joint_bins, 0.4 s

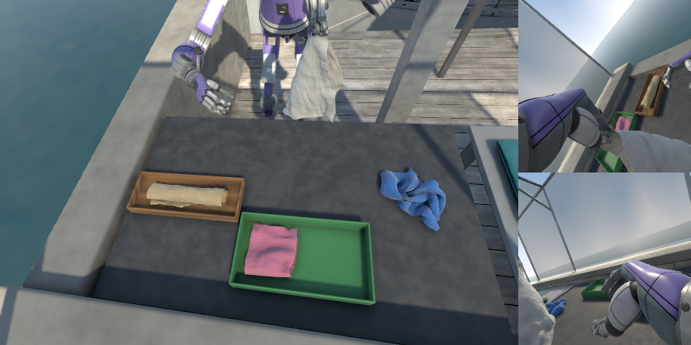R joints 67 31 -18 83 89 -50 10, 647 -118 1003, 9 87 -48, 95 8 31, 50, tips 14 15 124, 21 79 125, 4 79 125, -13 80 121. L joints 117 32 -38 86 62 -91 -1, 626 157 1235, 34 5 -94, -76 60 -25, 0, tips 13 -40 125, 22 -49 125, 3 -47 125, -13 -47 122. Torso joints 397. Base. Camera 1306 151 1647, -51 -17 -85, -15 98 -11

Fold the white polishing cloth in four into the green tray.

128 128 128 128 128 128 128 132 128 128 128 128 128 128 128 128 128 128 128 128 138 124 109 134 95 109 158 0 128 128 128 128 128 128 128 128 128 128 128 128 128 128 128 128
